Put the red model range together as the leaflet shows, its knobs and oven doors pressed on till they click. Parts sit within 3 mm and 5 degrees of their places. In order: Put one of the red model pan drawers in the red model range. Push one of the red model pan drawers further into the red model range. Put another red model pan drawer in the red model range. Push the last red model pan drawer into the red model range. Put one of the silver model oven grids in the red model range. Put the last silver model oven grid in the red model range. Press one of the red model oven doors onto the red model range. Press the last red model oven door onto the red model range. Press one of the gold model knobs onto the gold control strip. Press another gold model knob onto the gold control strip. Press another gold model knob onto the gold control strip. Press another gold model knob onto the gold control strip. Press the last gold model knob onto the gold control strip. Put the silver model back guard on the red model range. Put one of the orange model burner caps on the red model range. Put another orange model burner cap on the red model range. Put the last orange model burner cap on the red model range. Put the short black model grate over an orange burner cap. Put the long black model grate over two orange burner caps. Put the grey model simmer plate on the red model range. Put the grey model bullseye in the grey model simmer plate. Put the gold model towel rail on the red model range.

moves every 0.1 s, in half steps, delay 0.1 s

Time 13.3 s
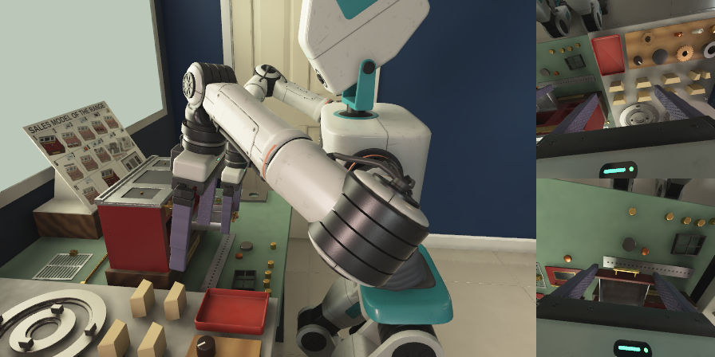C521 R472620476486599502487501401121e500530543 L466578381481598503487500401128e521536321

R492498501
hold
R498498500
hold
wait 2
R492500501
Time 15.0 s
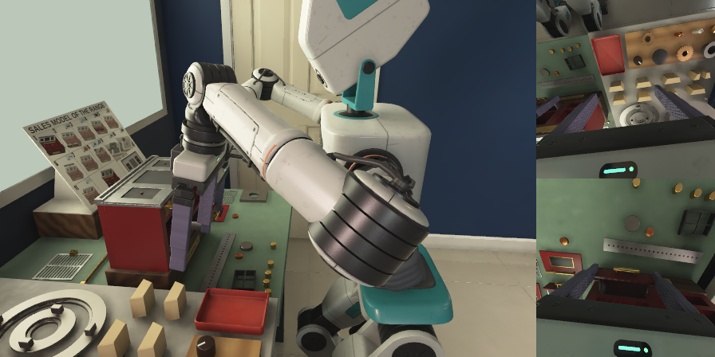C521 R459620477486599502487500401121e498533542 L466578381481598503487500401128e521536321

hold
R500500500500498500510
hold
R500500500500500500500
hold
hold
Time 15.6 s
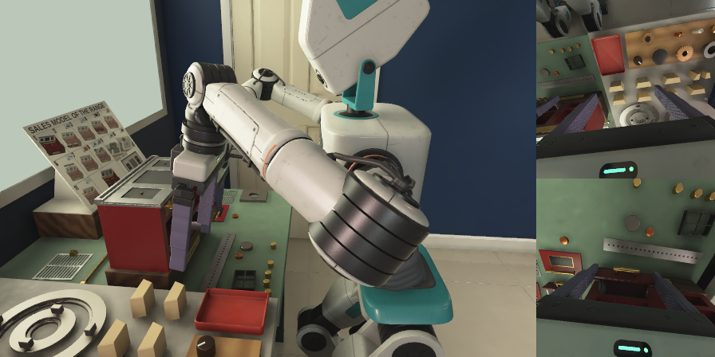C521 R459620477486599501487500401126e498533542 L466578381481598503487500401128e521536321

hold
R506500498
R518498497
R520494497501500510500
R516488499504500526500
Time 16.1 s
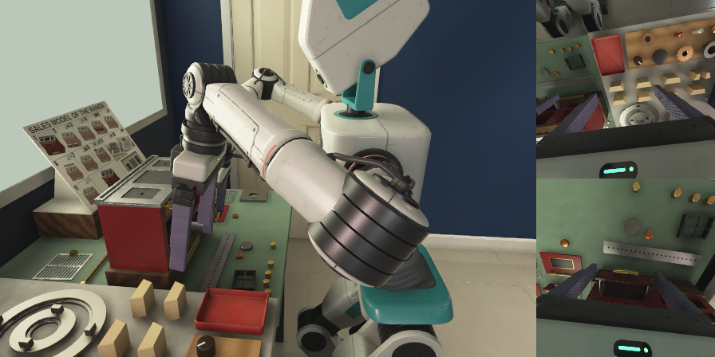C521 R461620477485599502487500401128e498533543 L466578381481598503487500401128e521536321

R512486499506500532500
R506486498504500530500
R502490498503498520468
R500496500501500508500
R500500502500500502500
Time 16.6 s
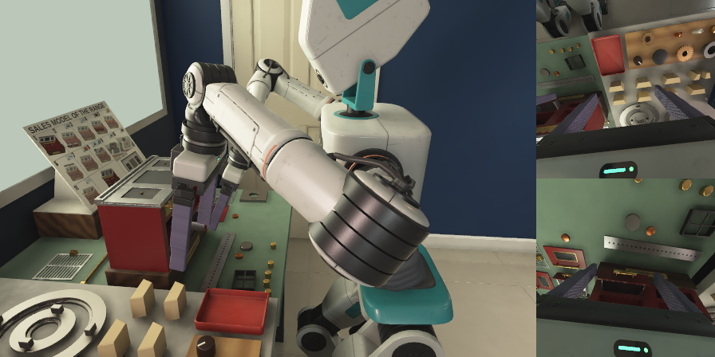C521 R464617477462592505488500401128e501526542 L466578381481598503487500401128e521536321

hold
R500500500
hold
R498500500
R496500502
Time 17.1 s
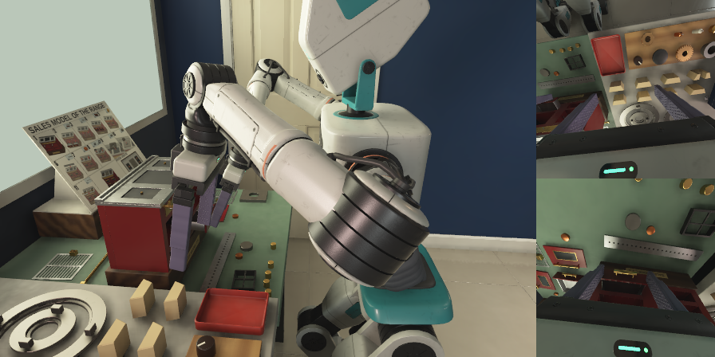C521 R463617477461592504488500401096e501526542 L466578381481598503487500401128e521536321

R490500503
R482502503
R476502502
R472500504
R472498504e498498496
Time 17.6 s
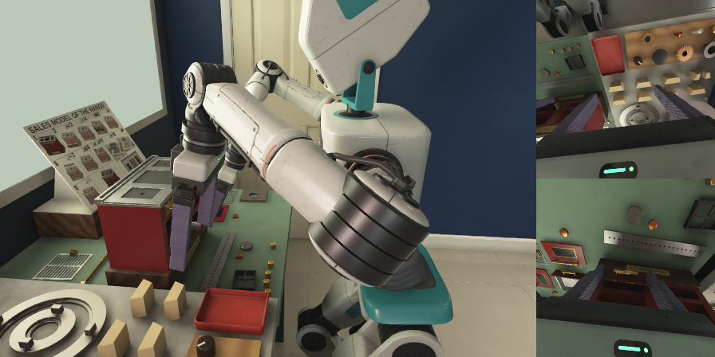C521 R459617477462592504488500401096e501527542 L466578381481598503487500401128e521536321

R472498504
R474500502
R480500503
R488500501
R494500500
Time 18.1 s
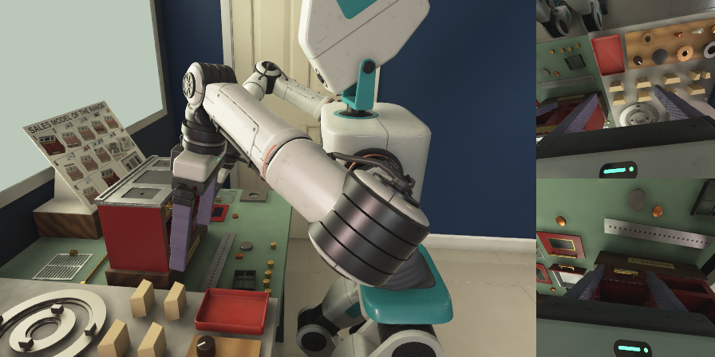C521 R452617478462592504488500401096e500528542 L466578381481598503487500401128e521536321

hold
hold
R508498499
R522496498
R534480496502502500500
R536464496
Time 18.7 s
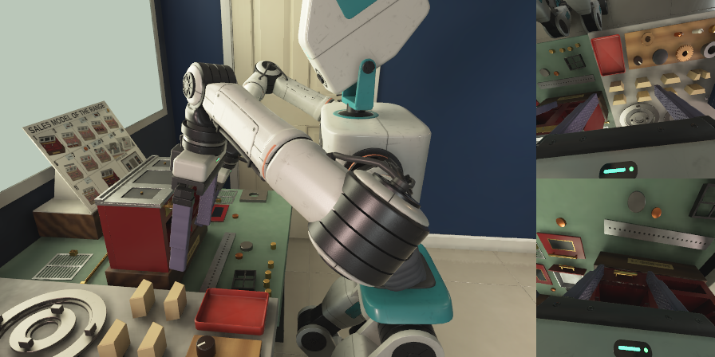C521 R454617478462592504488500401096e500527542 L466578381481598503487500401128e521536321

R528464496500500500500
R518472497
R510484499
hold
hold
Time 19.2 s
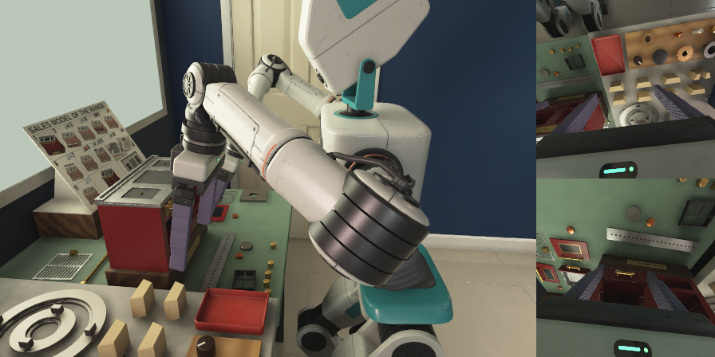C521 R461609477461592505487500401096e503522543 L466578381481598503487500401128e521536321

hold
R512494499500500500472
R530486502
R553478520500500498500e530480524
R569480541498500494500e545482547
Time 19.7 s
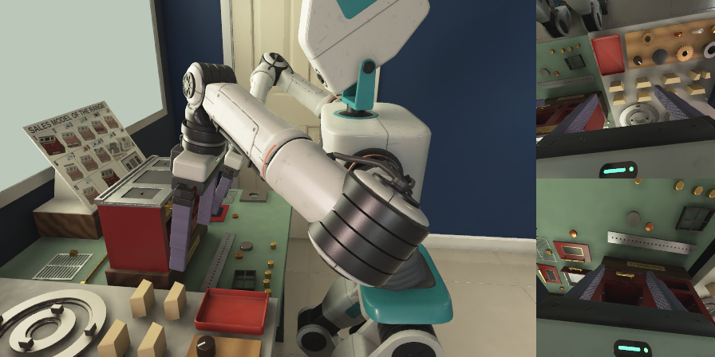C521 R466607478461592505487500401083e505521544 L466578381481598503487501401128e521536321

R563494568499502492500
R546510591501502492500
R521528604501500492500
R497536604499500492500
R475542599499500492500e556552564
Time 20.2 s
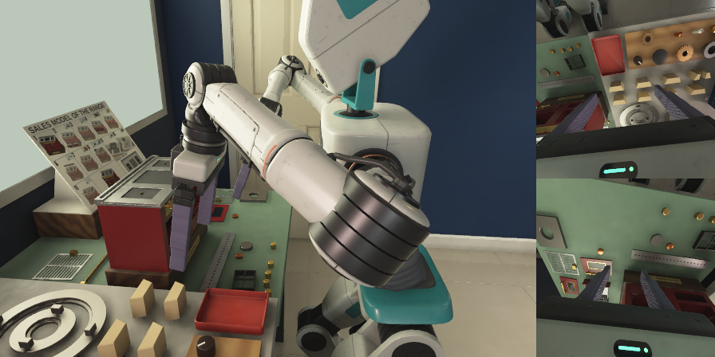C521 R477608500467594504487500401068e520525564 L466578381481598503487501401128e521536321

R456546589500502494500
R438544580502502496500
R427544571502500496500
R416542558500500496500
R409540546e463514483
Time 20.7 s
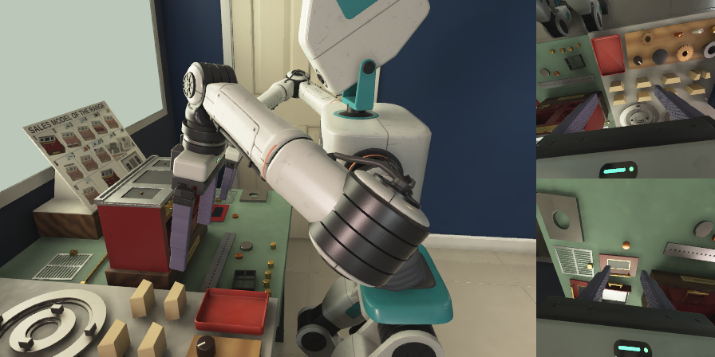C521 R462621523473596503487500401068e528537576 L466578381480598503487501401128e521536321

R407534534500500498500
R412528524
R433520513
R456510505
R478502500
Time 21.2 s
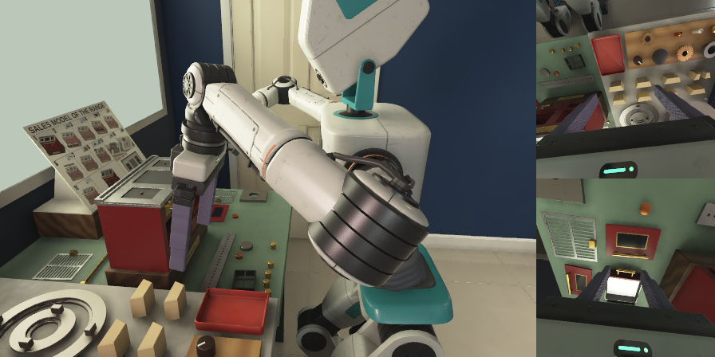C521 R440629530475597503487500401068e517542570 L466578381480598503487500401128e521536321

R492500497
R498500498
hold
R500502500
R500508500500502500500
R498516498
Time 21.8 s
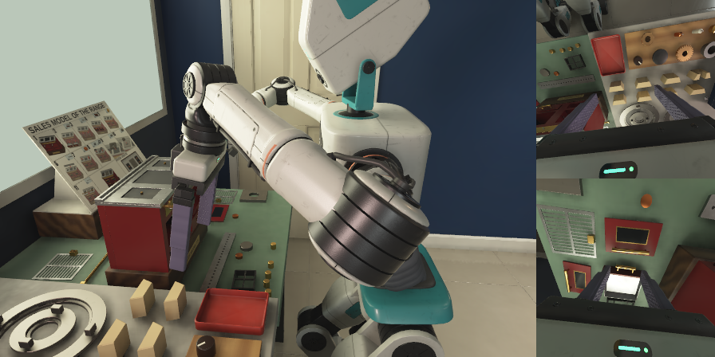C521 R439629530474597503487500401068e515542569 L466578381481598503487500401128e521536321

R496530498
R494540500
R492542501
R490536501
R490524501
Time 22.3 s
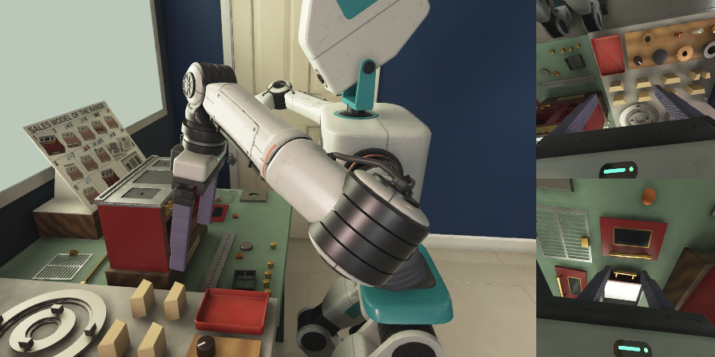C521 R437638530474597504486500401068e513546567 L466578381481598503487500401128e521536321

R490510501
R492502501
hold
R498500500
hold
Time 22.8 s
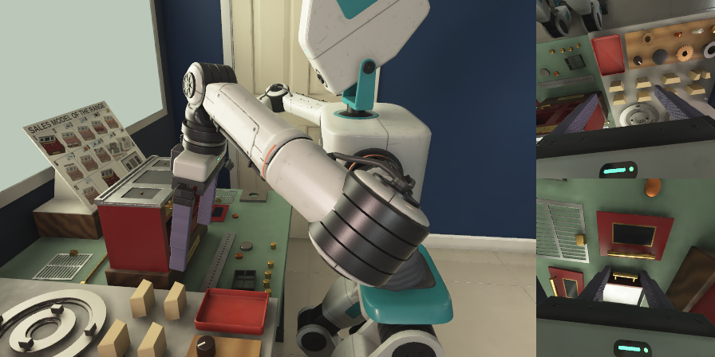C521 R435641530474597503486500401068e511548566 L466578381481598503487500401128e521536321

hold
R500500500500500500460
R500500500500500500460
R500500500500500500460
R500500500500500500460
R500500500500500500490
R500500500500500500490
R500500500500500500490
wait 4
R500492500
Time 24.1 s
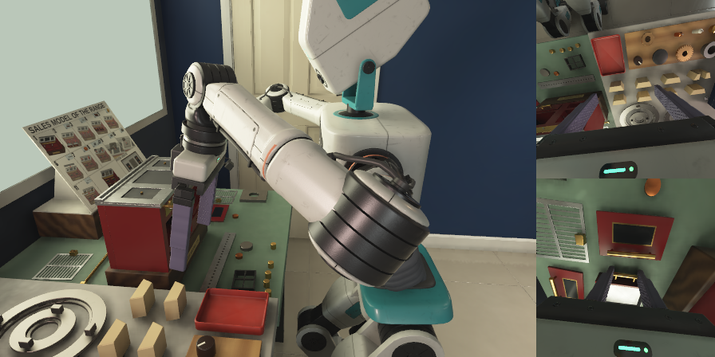C521 R435641530474597503486500401051e511548566 L466578381481598503487500401128e521536321

R500482500e502484498
R498464500
R500454500
R500448500
R500452500
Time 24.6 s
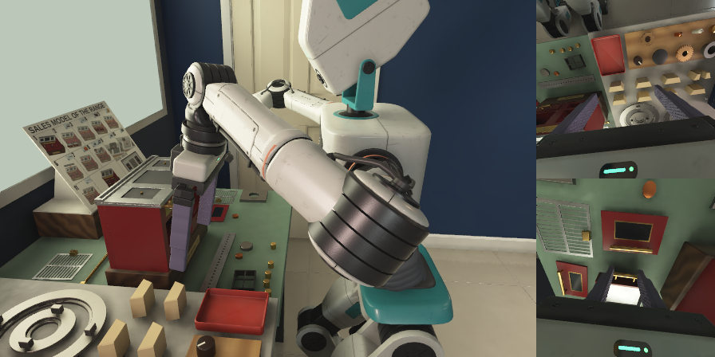C521 R435633531475597503486500401051e512544566 L466578381481598503487500401128e521536321

R498462498
R498476500
R500488500
R500496500
hold
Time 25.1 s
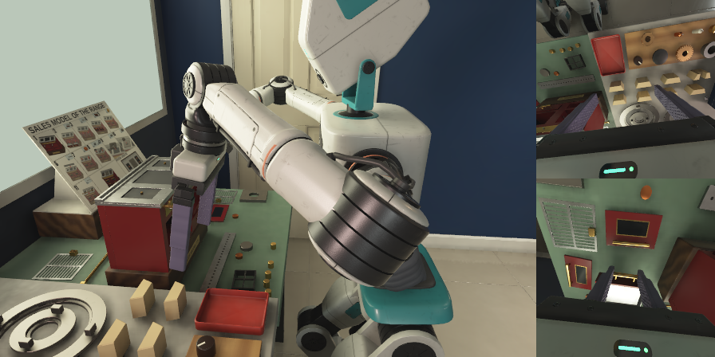C521 R435626530475597503486500401051e514541567 L466578381481598503487500401128e521536321

hold
B495500500
B483500500
B468500499
B458500498
B458500499
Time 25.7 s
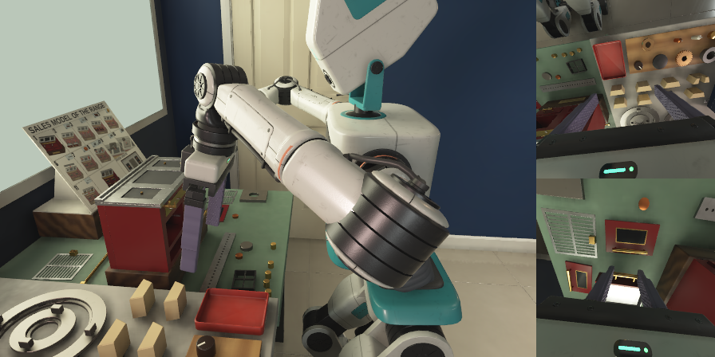C521 R442626530475597503486500401051e521541566 L473578381481598503486500401128e528536321

B468500499
B485500500
hold
hold
hold
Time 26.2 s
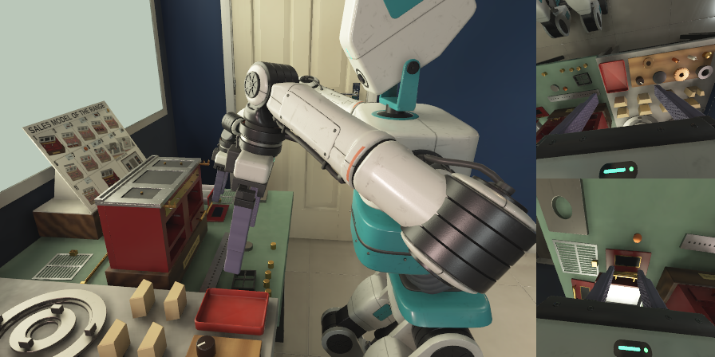C521 R456626528474597504486500401051e535541564 L487578379480598503486500401128e541536319

hold
hold
hold
R516498505
R535496510
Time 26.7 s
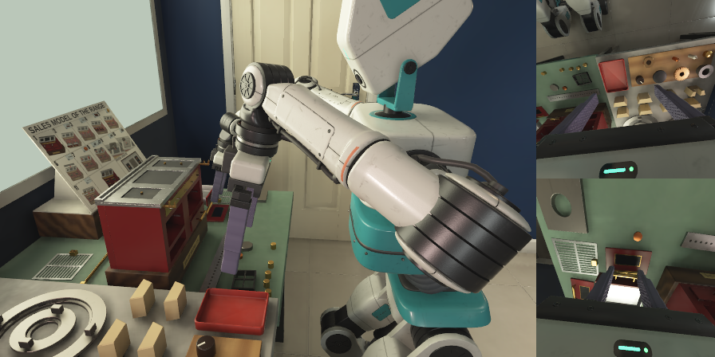C521 R456626528475597503486500401051e534541564 L486578379481598503486500401128e541536319

R563492516
R587488516
R604482509
R609478493e576498537
R599474465e549492519
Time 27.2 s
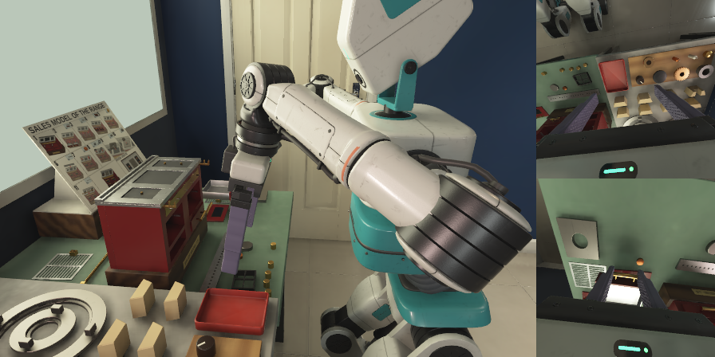C521 R478623531474596504486500401051e550541575 L486578379481598503486501401128e541536319

R584470438500498498500e518482501
R560470414
R537472398
R516476389
R502482386
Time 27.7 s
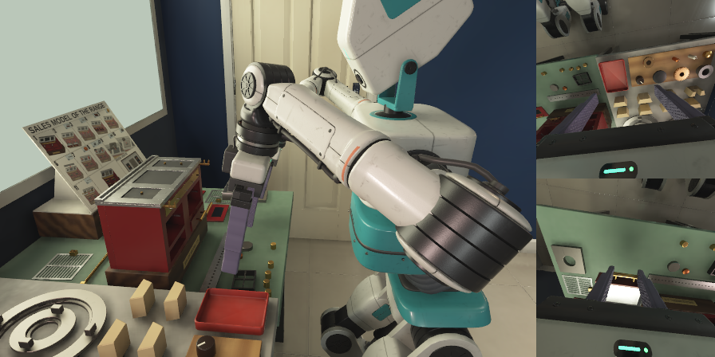C521 R495615510474597504486500401051e551535573 L486578379481598503486500401128e541536319

R492486385e416458414
R486488385498498502500e422462406
R482492384e429474401
R478498386
R474502388
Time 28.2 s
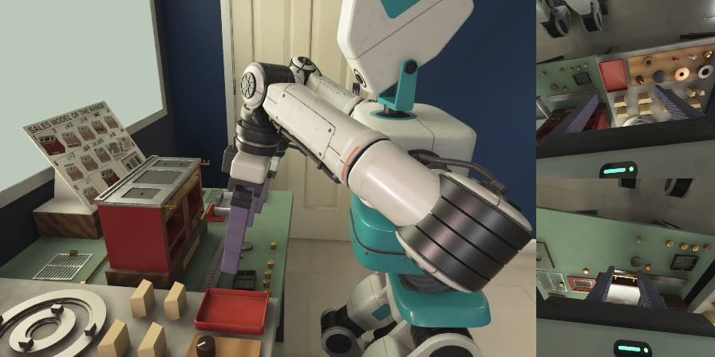C521 R492613479474597504487501401051e528525549 L486578379481598503486500401128e541535319

R473506390
R471512390
R471518390500498504500
R471524392e473520392
R471528402e481526402
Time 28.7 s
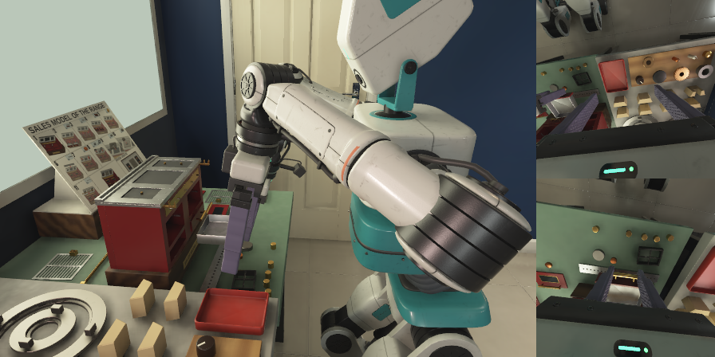C521 R485616448474597504487501401051e514527519 L486578379481598503486500401128e541536319

R462520441e488524441
R453506483
R460498503
R474498504
hold
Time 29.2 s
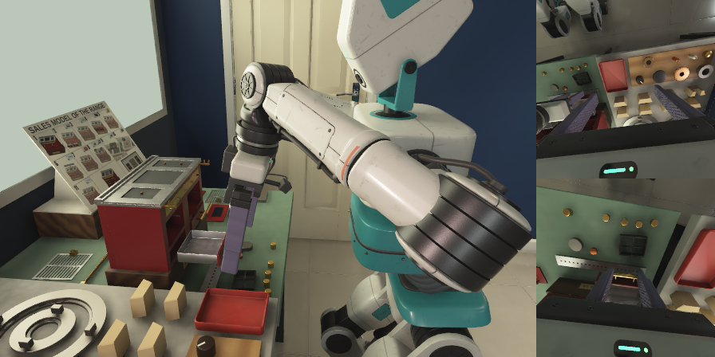C521 R475620437474596503488500401051e511533505 L486578379481598503486500401128e541536319

R496498502
hold
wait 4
R498498500
R494498500
R492498501
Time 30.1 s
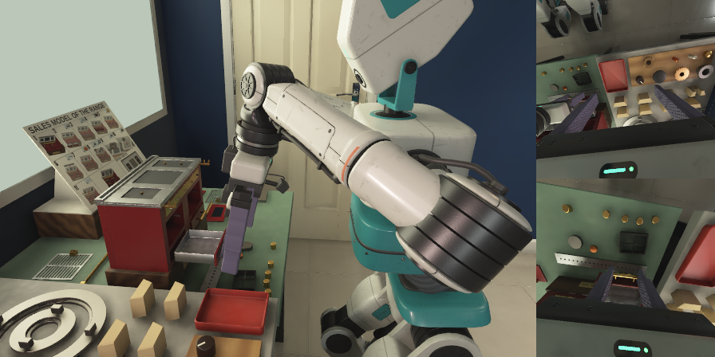C521 R474620438473596503488500401051e511533505 L486578379481598503486500401128e541536319

R490498501
R490498501
R490500501
R490500501
R488498501
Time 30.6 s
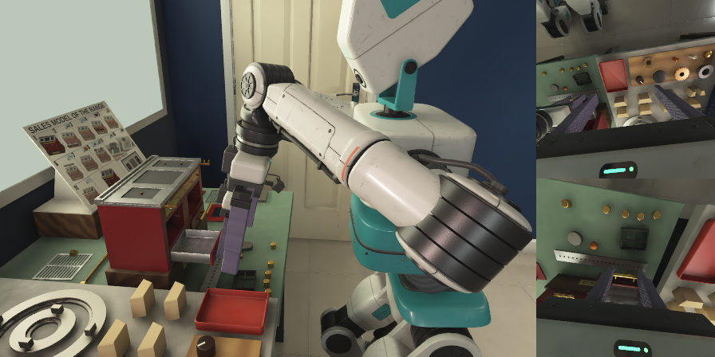C521 R471620438474596503488500401051e511534505 L486578379481598503486500401128e541536319

R490498501
R492498501
R494498502
hold
hold
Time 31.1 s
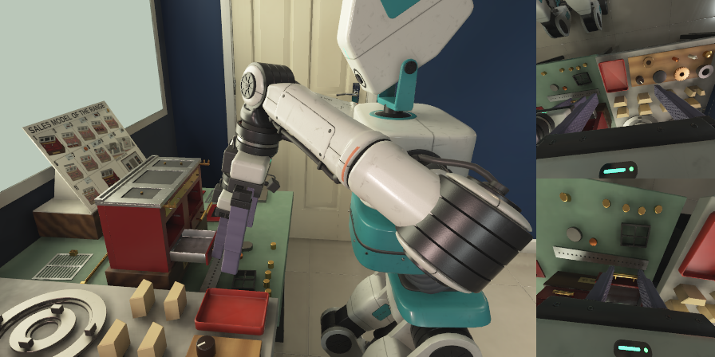C521 R469619438473596503488500401051e510535505 L486578379481598503486500401128e541536319

hold
R490500501
R480500503
R466500504500502500500
R454498505
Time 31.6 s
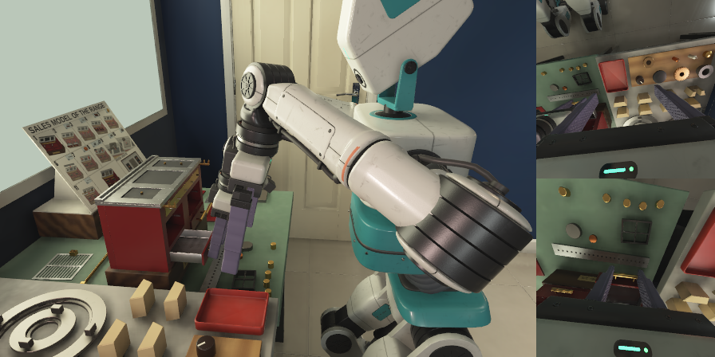C521 R466620439474596503488500401051e510536505 L486578379481598503486500401128e541536319

R445498506
R443500508
R451500507
R464498506
R478498502
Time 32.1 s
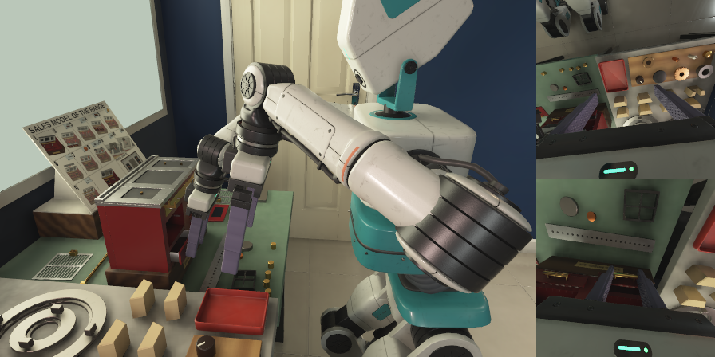C521 R452620440474597503487500401051e509541501 L486578379481598503486500401128e541536319

R488498501
hold
R498500500
hold
R500498500
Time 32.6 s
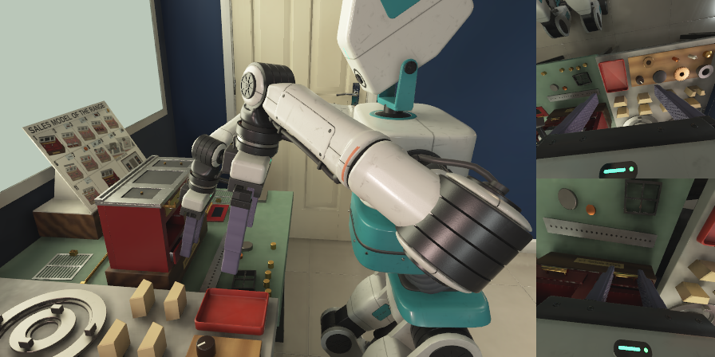C521 R450620441474596504487500401051e509542500 L486578379481598503486500401128e541536319

hold
hold
R500500500500500500510
R500500500500500500508
hold
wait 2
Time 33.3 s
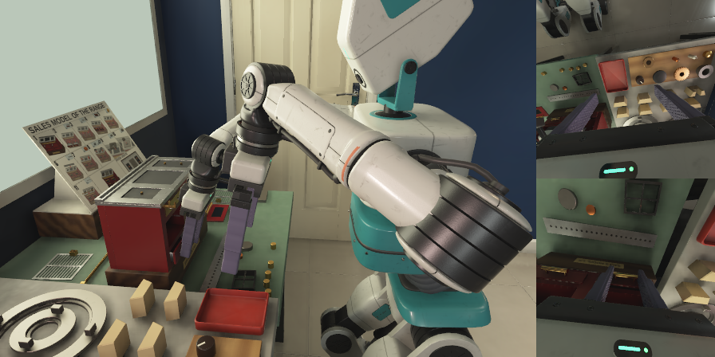C521 R450620441474596503487500401061e509542500 L486578379481598503486500401128e541536319

hold
R500498500500500502500
R502494500501500508500
R502488500503500514500
R498484500503498518500
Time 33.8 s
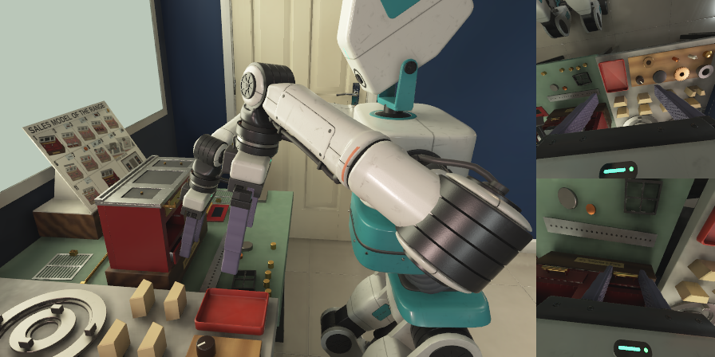C521 R450619441471596504487500401059e509541501 L486578379481598503486500401128e541536319

R492488501501498514500
R488494501499500508500
R486498501
R490500501
hold
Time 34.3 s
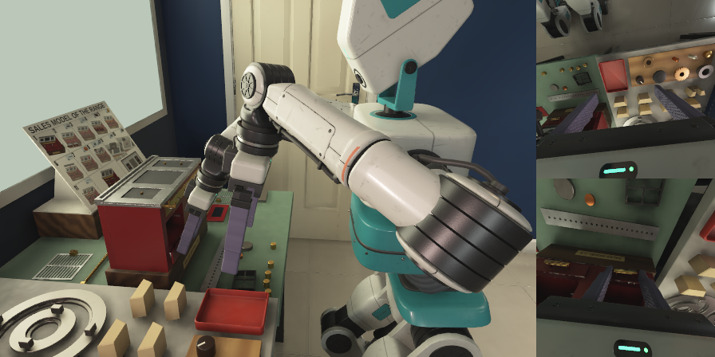C521 R448617441461592505487500401059e510537502 L486578379481598503486500401128e541536319

R498500500
hold
hold
hold
R512500499502500500500
R524496498
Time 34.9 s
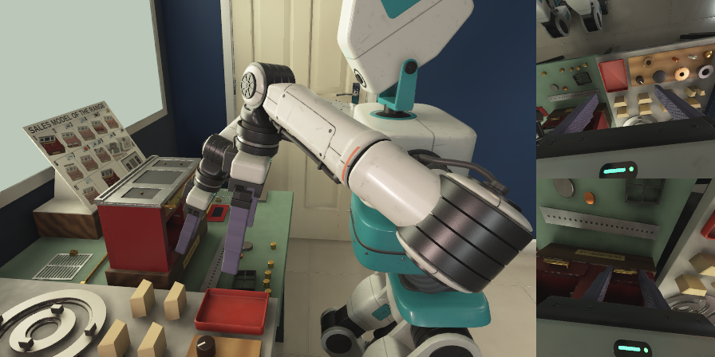C521 R447617441461592505487500401059e509538502 L486578379481598503486500401128e541536319

R534482494
R536466496
R530464496
R520470497
R510484499
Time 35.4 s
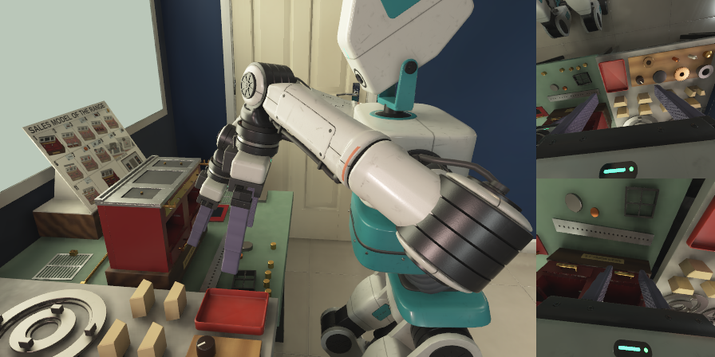C521 R456610440461592505488500401059e511532503 L486578379481598503486500401128e541536319

hold
hold
hold
hold
R516492503498506498479
R535484510496516496500
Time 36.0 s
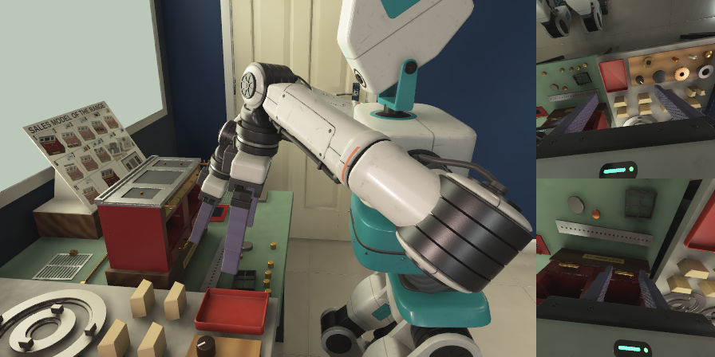C521 R457609440462592505487500401059e512531504 L486578379481598503486500401128e541536319

R556478538494530494500
R569480569491542491500e520460560
R564490597491548491500
R552500612493548489500
R542508619495548490500
